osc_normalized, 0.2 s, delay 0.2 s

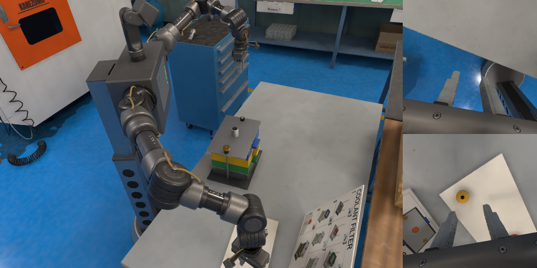R 442 -653 87, 0 1 -100, -76 64 0, 45. L 499 360 278, 0 0 -100, -35 -94 0, 35. Base. Camera 379 -1093 1041, -8 76 -64, 100 2 -9

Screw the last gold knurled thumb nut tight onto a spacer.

[0.003, -0.017, -0.102, 0.000, -0.002, -0.004, 0.18, 0.000, 0.000, 0.000, 0.000, 0.000, 0.000, 0.35, 0.000, 0.000, 0.000]
